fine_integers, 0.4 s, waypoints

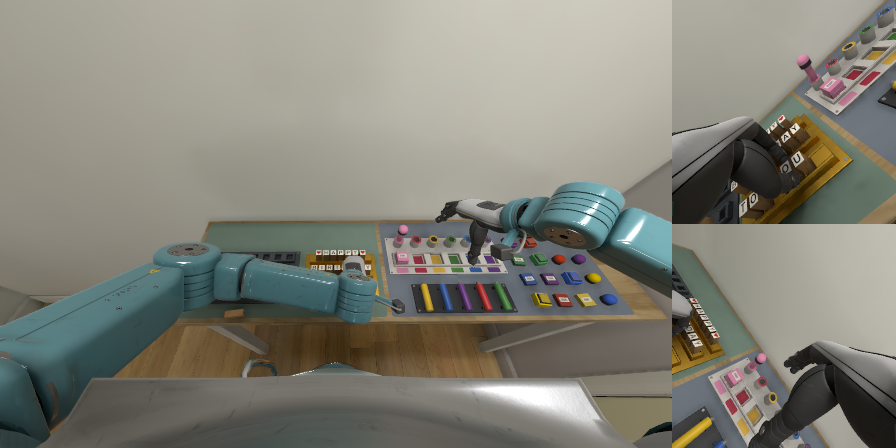R 399 -272 202, 0 -1 -100, 96 30 0, 96, tips 15 -12 123, 21 106 124, 4 106 125. L 351 -47 52, 0 0 -100, -100 -1 0, 4, tips 15 -33 124, 16 -59 125, 7 -45 63. Base. Head 0 53. Camera 115 0 625, 61 0 -80, 0 -100 0
39867,-27189,20175,18614,25235,-31,9600,1503,-1201,12308,2122,10563,12425,404,10632,12533,35110,-4721,5193,22271,-22105,1,354,1513,-3309,12379,1575,-5855,12515,685,-4470,6293,0,0,0,11,9202

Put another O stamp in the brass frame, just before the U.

39868,-27188,20173,18614,25234,-32,9600,1500,-1198,12308,2123,10560,12426,403,10630,12534,35135,-4723,5224,22191,-22191,45,396,1515,-3201,12380,1573,-5972,12518,683,-4469,6278,-21,-7,1,6,9202
